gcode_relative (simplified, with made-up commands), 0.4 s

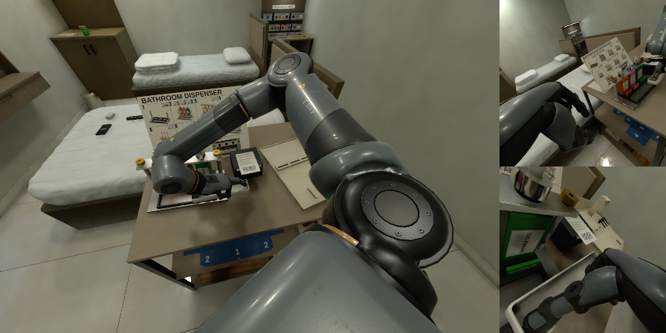R 418 -159 68, -6 -2 -100, -6 -100 2, 92, tips 65 -23 108, 23 30 84, 6 141 112, -13 38 60. L 617 356 304, -16 -30 -94, -68 72 -12, 12, tips 17 -26 124, 25 -67 125, 6 -44 75, -13 -40 66. Base. Head -38 48. Camera 113 -48 565, 53 -41 -74, -62 -79 0

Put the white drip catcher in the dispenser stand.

T1 G91 G1 X64.3 Y76.6 Z-2.2 A0.1 B0.1 C-3.1 S96.0
